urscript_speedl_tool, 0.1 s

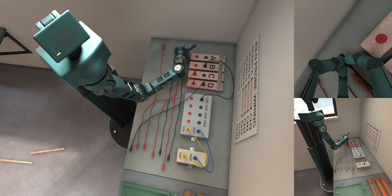R 84 1173 745, 21 71 67, 3 68 -73, 3, tips 0 -5 150, 11 6 150, -10 6 150. Base. Camera 1247, -13 93 34, 99 14 0

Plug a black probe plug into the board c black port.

speedl(in_tool([0.112, 0.053, -0.099, -0.79, -0.10, -0.71]), a=5)
rq_move(221)
set_thumb([0.000, 0.018, -0.019])
set_index([0.000, 0.000, 0.000])
set_middle([0.000, 0.000, 0.000])
set_base([0.000, 0.000, 0.00])
